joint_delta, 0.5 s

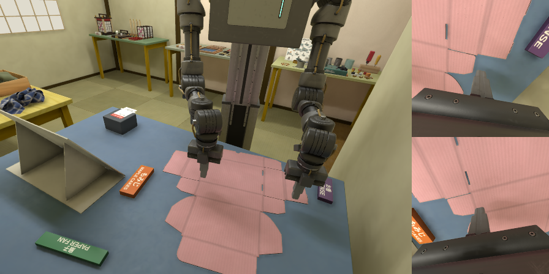R joints 13 -4 -19 83 -5 -94 30, 482 -115 75, 4 0 -100, 10 100 0, 0. L joints 14 -2 -5 81 -12 -93 11, 506 201 67, 4 -1 -100, 9 100 0, 0. Torso joints 933. Base. Camera 1018 -50 586, -83 -10 -55, -16 99 6

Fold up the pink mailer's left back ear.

R504503492441505559504500 L508507487446506549505500 B500500500
